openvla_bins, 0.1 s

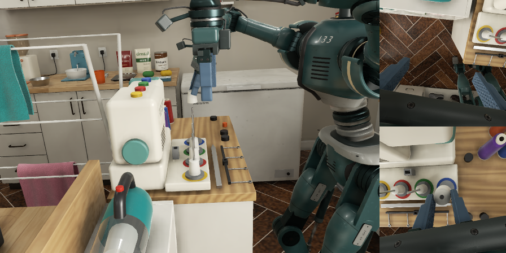R 13 -123 1127, -29 92 26, -17 -32 93, 28. L 40 -80 675, 6 94 33, 14 -33 93, 110. Base. Camera 480, -5 -94 -33

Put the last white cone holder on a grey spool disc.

128 132 129 128 128 128 52 128 128 128 128 128 128 255 128 128 128
